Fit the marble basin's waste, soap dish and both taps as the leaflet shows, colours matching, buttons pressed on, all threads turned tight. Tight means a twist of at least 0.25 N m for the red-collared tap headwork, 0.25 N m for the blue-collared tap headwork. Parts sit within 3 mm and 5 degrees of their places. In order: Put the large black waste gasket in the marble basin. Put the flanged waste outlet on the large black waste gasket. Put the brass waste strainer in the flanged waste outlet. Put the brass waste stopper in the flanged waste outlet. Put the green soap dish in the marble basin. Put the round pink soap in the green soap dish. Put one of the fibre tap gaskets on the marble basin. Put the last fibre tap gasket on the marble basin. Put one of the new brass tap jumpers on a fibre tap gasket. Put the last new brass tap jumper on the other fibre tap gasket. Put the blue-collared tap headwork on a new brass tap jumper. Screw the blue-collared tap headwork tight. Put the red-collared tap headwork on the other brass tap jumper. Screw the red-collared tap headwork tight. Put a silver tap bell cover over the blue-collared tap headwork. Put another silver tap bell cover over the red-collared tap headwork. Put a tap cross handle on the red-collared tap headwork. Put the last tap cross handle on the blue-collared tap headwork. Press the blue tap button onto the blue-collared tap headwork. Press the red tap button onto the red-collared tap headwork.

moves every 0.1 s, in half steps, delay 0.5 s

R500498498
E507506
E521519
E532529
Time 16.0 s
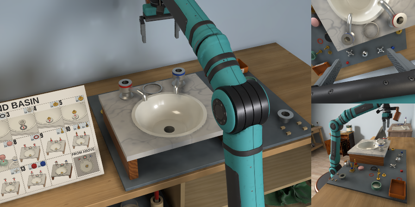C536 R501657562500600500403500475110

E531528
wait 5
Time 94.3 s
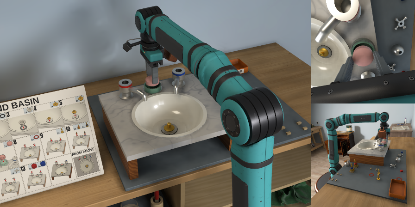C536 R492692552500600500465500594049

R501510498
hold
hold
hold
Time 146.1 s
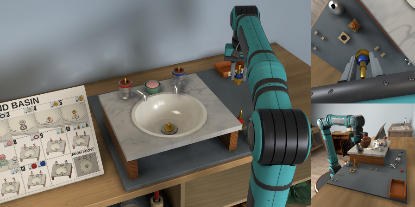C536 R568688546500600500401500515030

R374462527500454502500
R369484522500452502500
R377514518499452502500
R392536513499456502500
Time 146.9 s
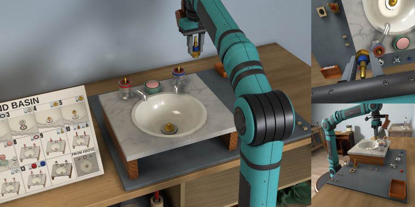C536 R529668557501600500408500460030

hold
hold
hold
hold
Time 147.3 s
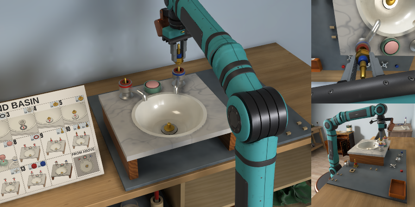C536 R517677559500600500418500443030

hold
hold
R501496498
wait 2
R503498500
hold
R504500501
R503500500
R503502500
hold
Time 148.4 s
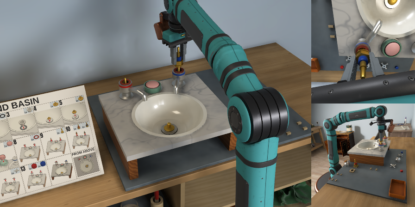C536 R517679559500600500419500442030

R501500498
R501500498
R500502497
R500506497
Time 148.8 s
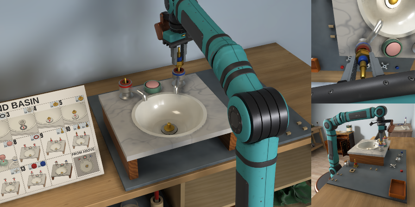C536 R517679560500600500419500442030

R500510497
R501510498
R501510498
R501510498
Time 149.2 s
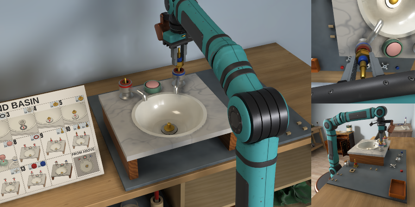C536 R517680560500600500419500442030

R502510497
R501508498
R501506498
R501502498
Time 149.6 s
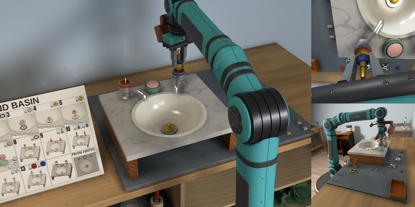C536 R517682560500600500419500442030

hold
hold
R501500498500544500500
R501500498500588500500
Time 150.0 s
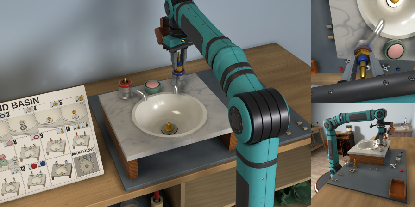C536 R517684559500600500419500442030

R501500498500624500500
R503500499500634500500
R502500499500636500500
R502500498500636500500
R502500498500636500500
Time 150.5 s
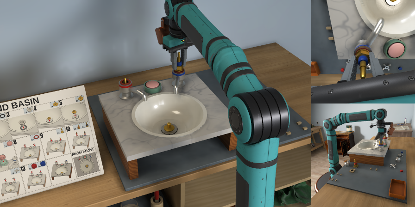C536 R517684559500600500413500451030

R502498499500636500500
R502498499500636500500
R501498499500636500500
R501498498500636500500
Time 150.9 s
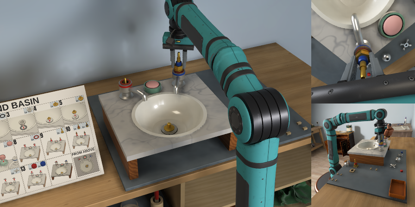C536 R517684559500600500407500536030

R503498499500636500500
R502498498500634500500
R502498498500634500500
R502498500500634500500
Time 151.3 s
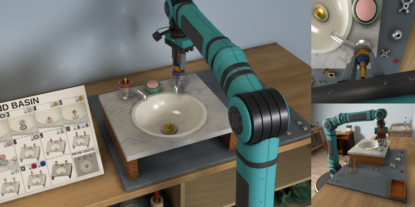C536 R517684559500600500461500592030

R502498499500628500500
R502498499500590500500
R501498499500548500500
hold
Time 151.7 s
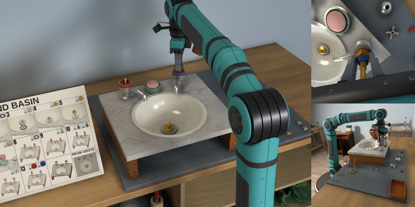C536 R517684559500600500529500596030

hold
hold
R501498498500500500511
hold
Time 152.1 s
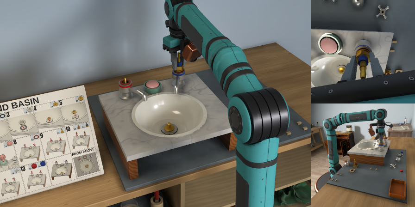C536 R517684559500600500582500557030

hold
R501498498
R501498498500492500500
R501498498500458500500
R501498498500416500500
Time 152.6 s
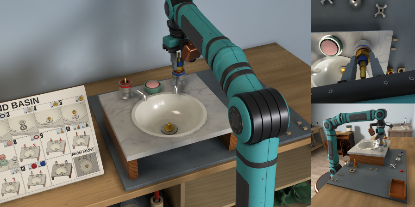C536 R517684559500600500584500554031

R501498498500386500500
R501498499500374500500
R500498497500372500500
R501496497502372499500
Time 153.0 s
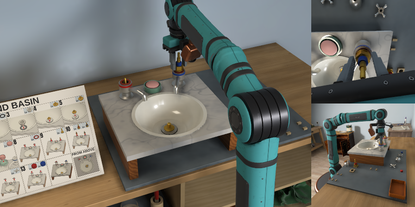C536 R517685560500600500583500556041

R501496498502372500500
R500496498502372500500
R500498498500372500500
R501498498500372500500
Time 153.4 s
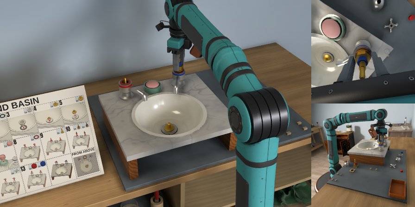C536 R517685560500600499533500594041

R501498498500372500500
R501498498500370500500
R500498497500370500500
R501498497500372500500
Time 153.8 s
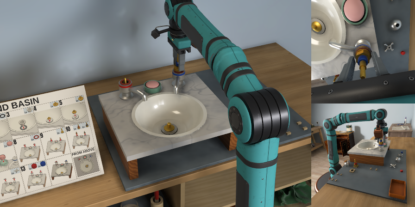C536 R517684560500600500459500591041

R501498498500372500500
R502496498500372500500
R500498498500372502500
R501498498499372502500
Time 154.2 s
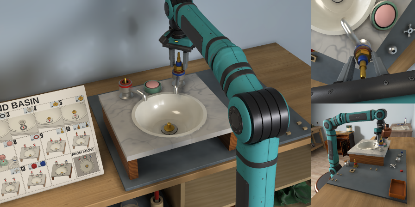C536 R517685560500600500404500528041

R501498498500372500500
R501496498500372500500
R500496497500372500500
R501498497500378500500
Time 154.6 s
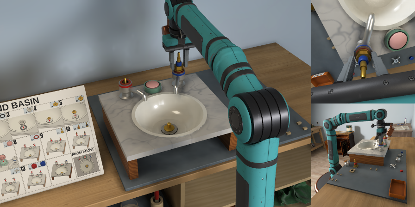C536 R517685560500600500407500463041

R501498497500414500500
R502498498500454500500
hold
hold
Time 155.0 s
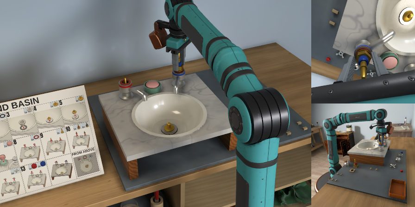C536 R517684560500600500467500406041

hold
R500498498500502500474
hold
hold
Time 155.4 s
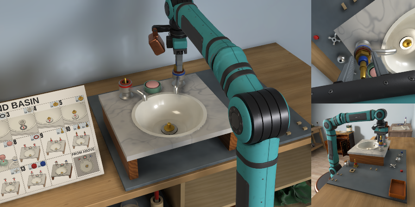C536 R517684559500600500505500400041

hold
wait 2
R500498498500506500500
R500498498500542500500
R500498498500582500500
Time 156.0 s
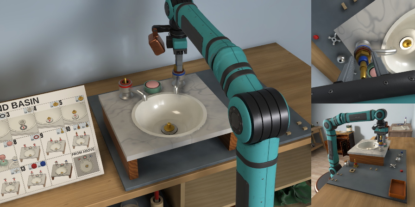C536 R517685559500600500505500400041

R500496498500614500500
R502496498500626500500
R502496499500628500500
R502496499500628500500
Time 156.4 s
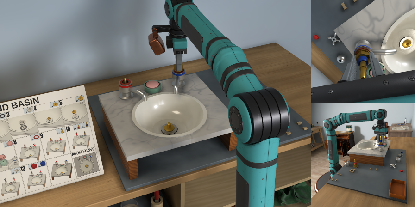C536 R517685559500600500504500400030

R502496499500628500500
R501496498500628500500
R500496500500630500500
R500496500500630500500
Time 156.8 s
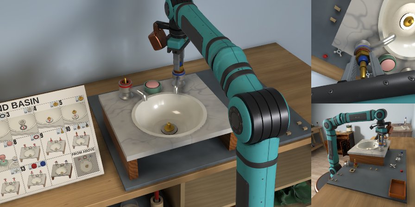C536 R517685559500600500450500413030

R502496500500630500500
R502496500502628500500
R502496499502628499500
R502496499500628500500
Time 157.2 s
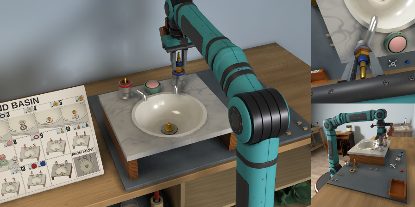C536 R517685559500600500404500471030

R502496499500628500500
R503496500500628500500
R503496499501628498500
R503496499500628500500
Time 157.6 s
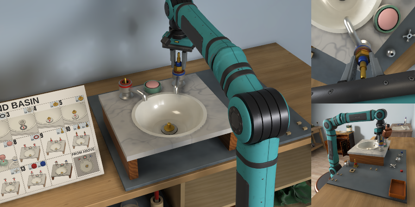C536 R517685559500600500416500554030

R502496498500628500500
R502496498500630500500
R502496500500630500500
R504494498500622500500
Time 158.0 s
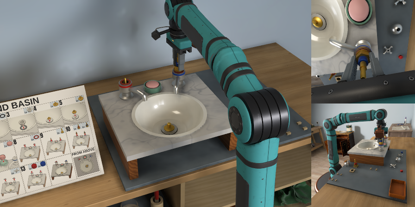C536 R517685559500600500476500597030

R503494498500586500500
hold
R502494497500514500500
hold
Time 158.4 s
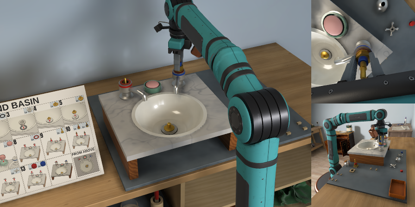C536 R517685559500600500550500587030

hold
R501494498500500500511
hold
hold
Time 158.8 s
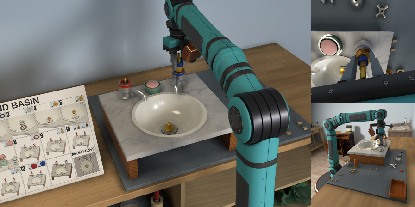C536 R517685560500600500584500554030

R501498498
R501500498500492500500
R501498498500456500500
R501498498500416500500
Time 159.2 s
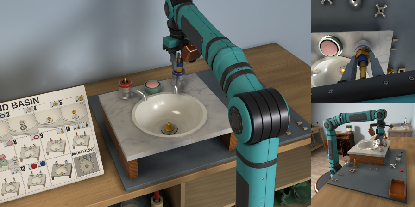C536 R517685559500600500584500554041

R501498498500386500500
R501498499500374500500
R500498497500372500500
R501498497502370499500
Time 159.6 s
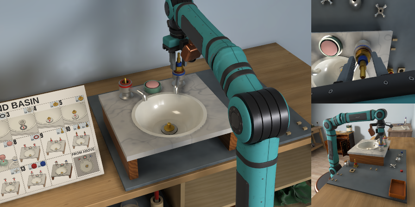C536 R517685560500600500583500556041

R501498498502372500500
R502498498502372500500
R500496498500372500500
R501498498500372500500
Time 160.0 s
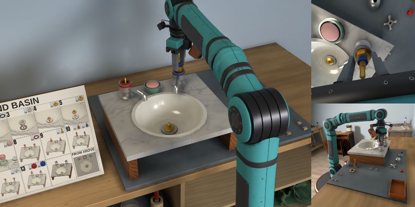C536 R517685560500600500542500591041

R499498497500372500500
R500498497500372500500
R500496497500372500500
R501496497500372500500
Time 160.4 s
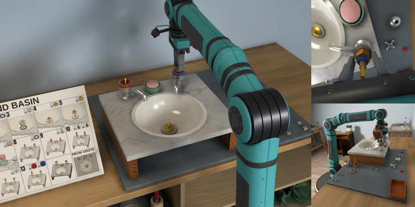C536 R517685560500600500459500591041

R501498498500372500500
R502498498500372500500
R502498498500370500500
R501498498499370502500
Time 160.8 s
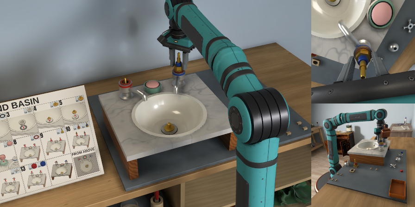C536 R517685560500600500411500546041

R501498498499372502500
R501498498500372500500
R502498499500372500500
R501496497500378500500
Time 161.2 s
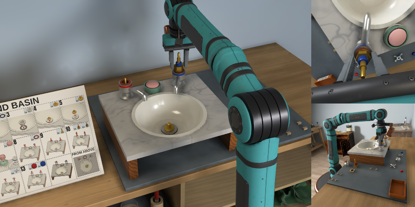C536 R517685559500600500404500472041

R499496498500414500500
hold
R500498498500486500500
hold
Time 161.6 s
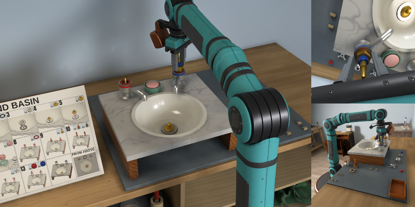C536 R517685559500600500450500413041

hold
hold
R502498498500502500474
hold
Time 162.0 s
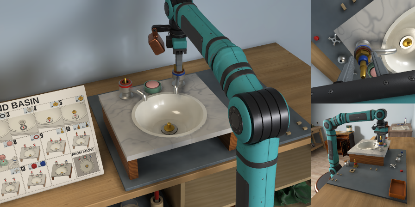C536 R517684559500600500505500400041

hold
hold
R500498498500506500500
R500498498500542500500
R500498498500582500500
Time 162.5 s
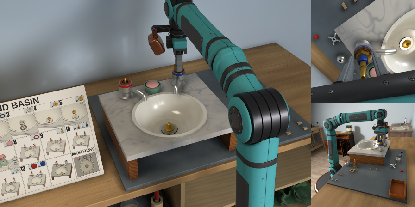C536 R517685559500600500505500400030

R500498498500614500500
R502498498500626500500
R502498499501628502500
R502498499501628502500
R502498499500628500500
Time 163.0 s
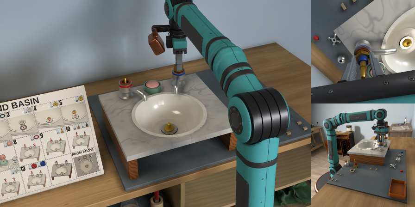C536 R517685559500600500493500400030

R501496498502630501500
R501496498502630501500
R500496500502628501500
R502496500502628500500
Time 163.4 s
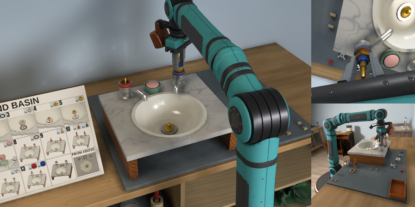C536 R517685559500600500428500431030

R502496500502628500500
R502496499502628499500
R502496499502628499500
R502496499502628499500
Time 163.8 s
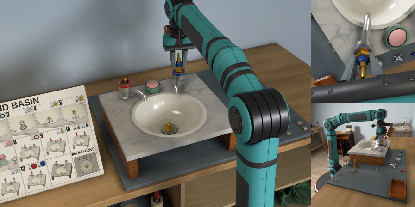C536 R517685559500600500400500490030

R503496500501630498500
R503496499501630498500
R503496499501630498500
R502496498500628498500
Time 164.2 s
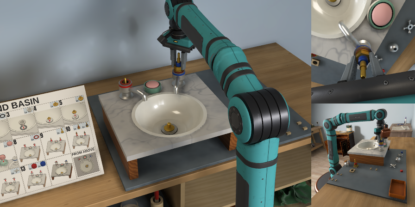C536 R517685559500600500427500569030

R502496498500628498500
R502496500500628498500
R504496498500622500500
R503496498500586500500
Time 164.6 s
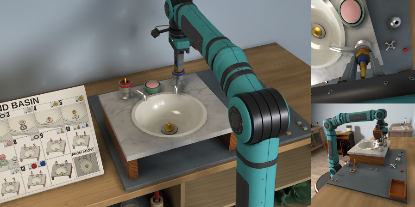C536 R517685559500600500486500599030

hold
R501496498500514500500
hold
hold
